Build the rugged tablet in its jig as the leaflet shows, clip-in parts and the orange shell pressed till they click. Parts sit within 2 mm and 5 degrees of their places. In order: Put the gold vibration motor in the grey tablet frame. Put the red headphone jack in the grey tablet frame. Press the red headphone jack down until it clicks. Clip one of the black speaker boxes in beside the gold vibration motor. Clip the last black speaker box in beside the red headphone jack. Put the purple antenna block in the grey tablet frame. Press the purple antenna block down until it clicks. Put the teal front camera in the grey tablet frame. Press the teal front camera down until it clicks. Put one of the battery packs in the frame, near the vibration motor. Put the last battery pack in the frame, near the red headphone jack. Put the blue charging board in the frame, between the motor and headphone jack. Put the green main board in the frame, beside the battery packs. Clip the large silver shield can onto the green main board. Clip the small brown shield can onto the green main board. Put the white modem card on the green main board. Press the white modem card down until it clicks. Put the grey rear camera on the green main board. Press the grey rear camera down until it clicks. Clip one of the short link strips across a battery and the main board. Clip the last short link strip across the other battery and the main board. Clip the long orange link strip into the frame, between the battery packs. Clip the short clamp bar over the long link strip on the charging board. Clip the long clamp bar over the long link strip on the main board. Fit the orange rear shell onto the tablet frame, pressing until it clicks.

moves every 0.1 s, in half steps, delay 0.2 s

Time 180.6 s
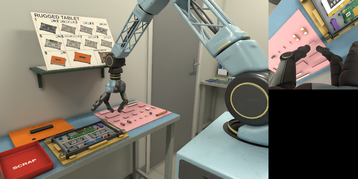C515 R474594498498600501400498500018t500478676i530624658m500520678r470625657e536446438

R581500572500546500500
R583500573500544500500
R578500577500540500500
R574500579500538497500
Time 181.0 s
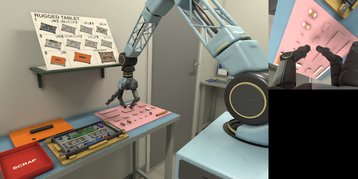C515 R491594513499600501406498534018t500478676i530624658m500520678r470625657e541447442

R574502579500536497500
R570506577500534500500
R566510569500528500500
R558512561501522498500
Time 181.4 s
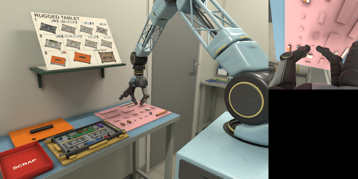C515 R509594531500600500422500562018t500478676i530624658m500520678r470625657e547452451

R540516543501514498500
R525520527502508501500
R512514514502504501500
hold
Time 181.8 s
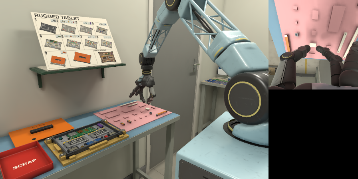C515 R519597543500600500431500573018t500478676i530624658m500520678r470625657e549457457

hold
hold
R500510500
R501522498501498498500
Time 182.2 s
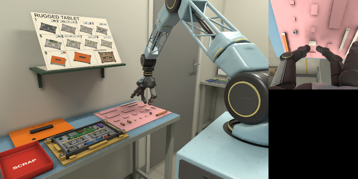C515 R520598544499600500432499574018t500478676i530624658m500520678r470625657e549458457

R501530498500496500500
R500530500500496500500
R500526500
R498520499
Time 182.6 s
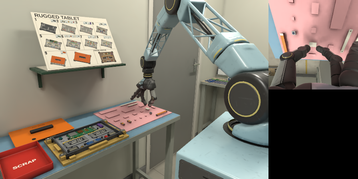C515 R520602544500600501431500573018t500478676i530624658m500520678r470625657e549460458

hold
hold
R500500500
hold
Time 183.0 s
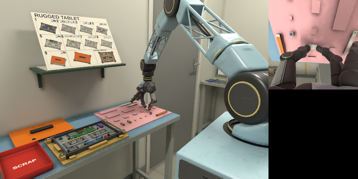C515 R520606544500600500431500572018t500478676i530624658m500520678r470625657e548462460

hold
Rt500501500m500498500
Rt500505500m500495500
hold
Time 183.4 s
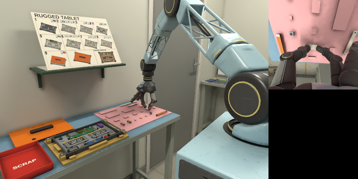C515 R520606544500600501431500572018t500478676i530624658m500520678r470625657e548462460

Rm500499500
Rt500505500
Rt500505500
Rt500505500
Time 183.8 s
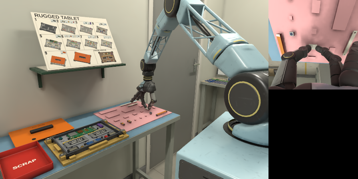C515 R520606544500600501431500572012t500482676i530624658m500517679r470625657e548462460

Rt500505500
Rt500505500
Rt500501500m500496499r500499501
R500504500t500503498i500499501m500492497r500497503
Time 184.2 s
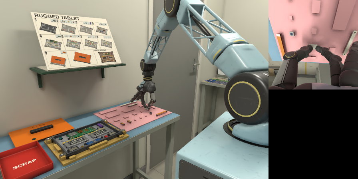C515 R520606544500600501431500572008t500487676i530624658m500518678r470625657e548462460

Rt500505497i500495505m500487495r500493506
Rt500506497i500491508m500487495r500492507
Ri500491507r500492507
Ri500492506r500492506
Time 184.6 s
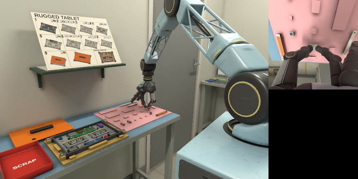C515 R520606544500600501431500572007t500487676i530620661m500517678r470621661e548462460

Ri500492506r500492506
R500502500i500492505r500493505
R500500500r500494504
R500496500i500498501r500498501
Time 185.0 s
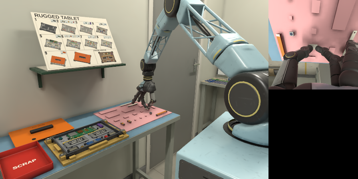C515 R520606544500600501431499572007t500487676i530609670m500517678r470610669e548462460

R500484497i500495502r500499501
R496468495i500494503r500498501
R484456481
R470454466i500494503
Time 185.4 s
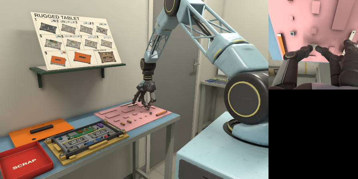C515 R520604543500600501431499572007t500487676i530603672m500517678r470608670e548461459

R449462447r500497501
R435474432
R430488423i500497501r500496502
R431494421500500500500r500495503
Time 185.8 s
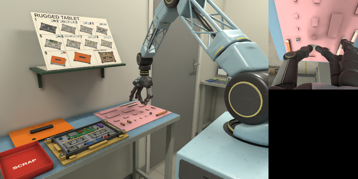C515 R512595535500600501431499572007t500487676i530597675m500517678r470603673e547454453

R430500423
R426500425
R422500427499500502500
R421500429
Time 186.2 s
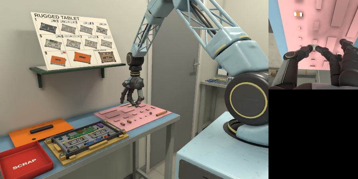C515 R497594519500600501431499572007t500487676i530594676m500517678r470598675e539448443

R421498429502502501500
R421500429
R421500429
R421500432499500502500
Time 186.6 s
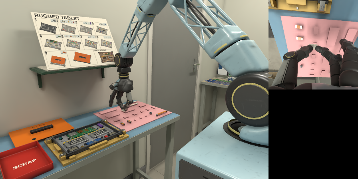C515 R479594502499600502431498573007t500487676i530594676m500517678r470598676e529446433

R419500430500500503500
R421500429
R422500427
R423502428
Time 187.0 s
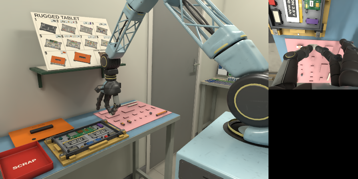C515 R464594489498600502432497573007t500487676i530594676m500517678r470598676e523445427

R422504430
R424506431500502503500
R434508438
R445510446
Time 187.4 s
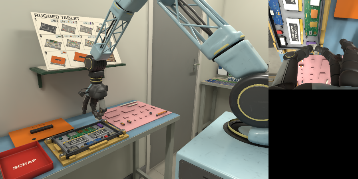C515 R447595474498600502432497573007t500487676i530594676m500517678r470598676e515446419

R461516462
R473520476
R488514489
hold
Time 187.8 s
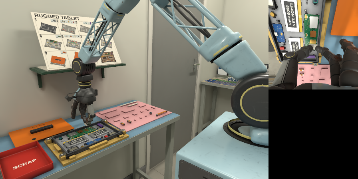C515 R437598464497600503432496573007t500487676i530594676m500517678r470598676e507450414

hold
hold
R500506500
R501512498
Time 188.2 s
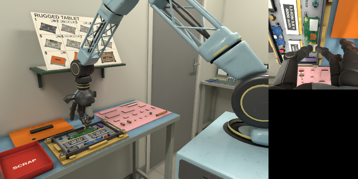C515 R436599463497600503432496573007t500487676i530594676m500517678r470598676e507450414

R503516500501502498500
R503516500
R500514500
R500512500
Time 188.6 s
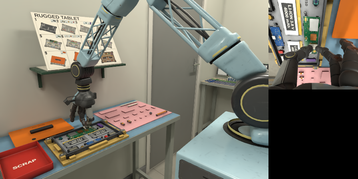C515 R436601463498600503433496574007t500487676i530594676m500517678r470598676e506451414

hold
hold
hold
Rt500505497i500503499m500489496r500503498
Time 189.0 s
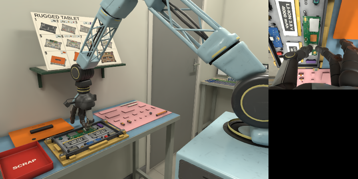C515 R436603463498600503433496574007t500487676i530594676m500517678r470598676e504452414

Rt500499499i500514493m500495498r500512493
Rt500493500i500521487m500502500r500520487
Rt500491500i500524484m500505500
Rt500491500i500517487m500506500r500514489
Rt500495500i500510492r500510492
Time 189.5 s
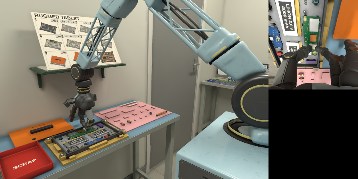C515 R436603463498600503433496574010t500483675i530610668m500517678r470612667e504452414

Ri500505496m500504501r500507494
Rm500504501
R500496500
R500488500
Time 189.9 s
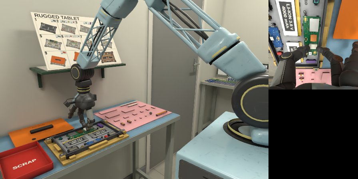C515 R436603463498600503433496574019t500477675i530624657m500520677r470624658e504452414

R497486505503500502500m500503501
R492490511505500506500m500499500
R487498515509498509500
R484500518510498510500
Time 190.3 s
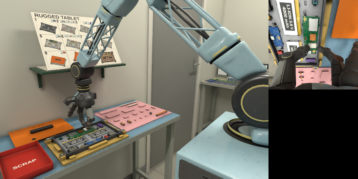C515 R436601464496600505433494574023t500477676i530625657m500523678r470624657e505451413

R488506514
R495518507505500503500
R499528502
R501530498
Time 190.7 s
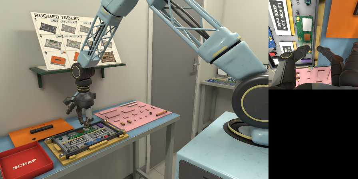C515 R433602467491599510433487573022t500477676i530625657m500522678r470624657e505451413

R500534500t500498502
Rt500496503
R495524504t500494504
R495510504502500501500t500493505
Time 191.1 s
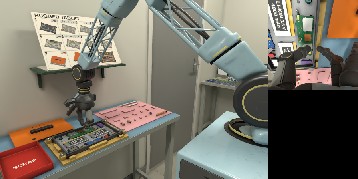C515 R433603466491599510433487573018t500481673i530625657m500522678r470624657e504452413

R496498502t500492505
R499486502
R500472500t500494503
R500462500t500498501
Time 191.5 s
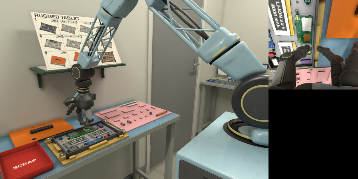C515 R433602467492599509433487573022t500477676i530625657m500522678r470624657e505452413

R500468500t500502499
R500484500t500503498
Rt500503498
hold
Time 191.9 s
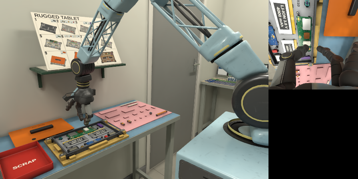C515 R433596467491599510433486573024t500474677i530625657m500522678r470624657e507448411

hold
Rt500497501m500503501
Rt500480506m500519505
Rt500460507m500544506
Rt500444501m500557500
Rt500450496m500550495
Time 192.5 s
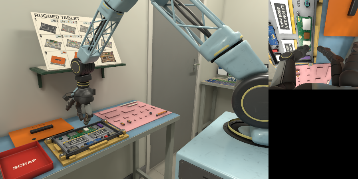C515 R433596467491599510433486573031t500472678i530625657m500527680r470624657e507448411

Rt500466494
Rt500481495m500513496
Rt500489496
Rt500494497
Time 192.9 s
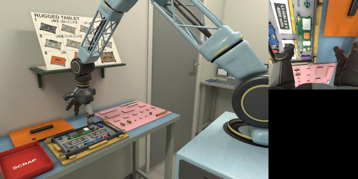C515 R433596467491599510433486573147t500417679i530625657m500587680r470624657e507448411

R508498503500498500500t500501499m500497500
R519496511500496500500t500506500m500493500
R535494523500490500500t500510500m500490500
R550494530500484500500t500511499m500490499
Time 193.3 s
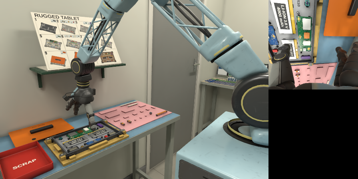C515 R433596467491599510432486572152t500408676i530625657m500590678r470624657e508448411

R564494538500476497500t500509499m500490499
R578496546500470497500t500508499m500490499
R585498553500464497500t500507500m500490500
R591500555500460497500t500507500m500490500
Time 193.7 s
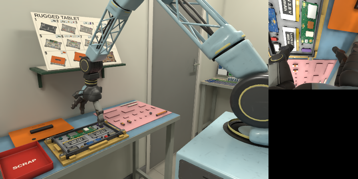C515 R445595474491599509422487562130t500422676i530625657m500575678r470624657e517444419

R589500554500456497500t500507500m500489500
R589500554500452497500t500507500m500488500
R588498555500450497500t500508499m500488500
R588500555500450497500t500508499m500489500
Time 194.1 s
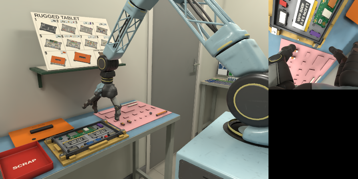C515 R463595485490599507407488535109t500430676i530625657m500562678r470624657e532442430

R588500555501450498500t500509500m500489498
R589500554500450500500t500509500m500489493
R589500554500448500500t500509500m500488488
R590500557500450500500t500509500m500489485
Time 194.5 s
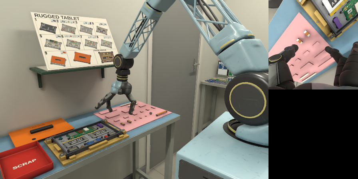C515 R480595495490599504401490503089t500437676i530625657m500550677r470624657e544442438

R588500555500452500500t500509500m500490489
R589500554500454500500t500510495m500490494e570512533
R588502553502458501500t500511490m500490498e568514529
R586504551502462501500t500511486m500490500
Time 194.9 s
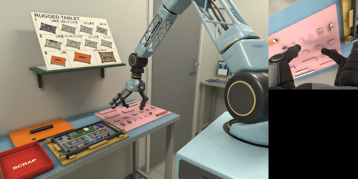C515 R499594507489599501406490467064t500447676i530625657m500534662r470624657e562443447

R582508551502468501500t500511486m500490500
R570510543500474500500t500510491m500495500
R554514531500480500500t500508496m500495500
R535520523500488500500t500506499
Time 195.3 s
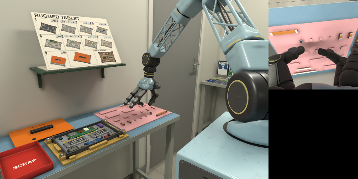C515 R517595518488599498420489441037t500462662i530625657m500523660r470624657e576447453

R522518513501494498500t500506500m500498500
Rt500506501
Rt500506500
R500500500500500500500t500505500
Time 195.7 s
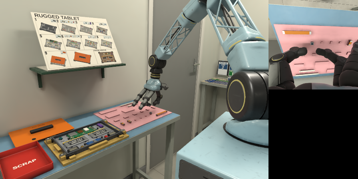C515 R525599523489599497427490433024t500471658i530625657m500518660r470624657e582451457

Rt500505500
Rt500500499m500499499
Rt500503498i500497503m500494497r500497503
Rt500502500i500499500m500501500r500501500
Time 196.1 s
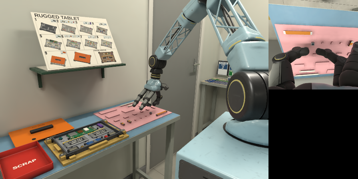C515 R526599523489599497427490433018t500476658i530625657m500518660r470624657e582451457

Rt500502499i500499501m500497499r500499501
Rt500502501i500501499m500503502r500501499
Ri500504496m500502501
Ri500503497r500503497
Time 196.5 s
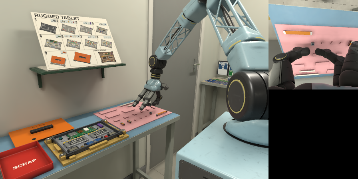C515 R526599523489599497427490433014t500479657i530621660m500516659r470623659e582451457

Ri500503497
R500506500500502500500i500504496
R498514499500504500500i500504496r500504496
R497526498500506500500
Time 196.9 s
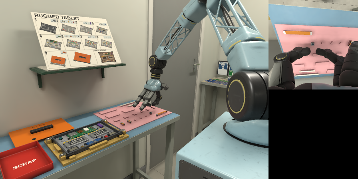C515 R526599523489599497427490433015t500480658i530622660m500518660r470622660e582451457

R497532498500508500500
R496534499502508501500i500503497
R496534499502508501500
R497530498i500503497
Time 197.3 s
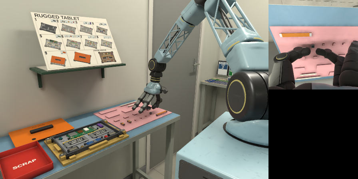C515 R525605523489599498423490436015t500480658i530622659m500518660r470622659e581453459

R498522499500502500500
R497512500
hold
Ri500503497
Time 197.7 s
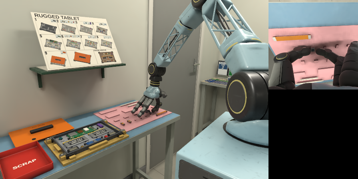C515 R524610523488599498422490439015t500480658i530621660m500518660r470622659e579456461

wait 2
Rt500504500i500504496m500496500r500503497
Rt500505500m500495500
Rt500505500m500495500
Rt500504500m500495500
